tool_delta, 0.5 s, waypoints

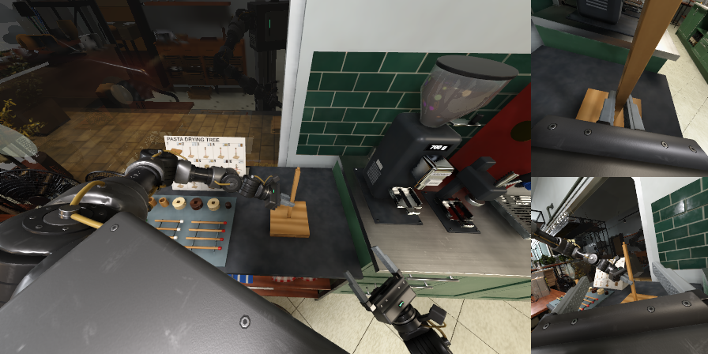R 267 517 145, -52 -24 82, 85 0 53, 110. L 112 650 427, 87 50 -3, -3 0 -100, 15. Base. Camera 1609, 0 75 66, 100 0 0

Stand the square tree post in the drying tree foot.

L477500514500500500485 B500500500
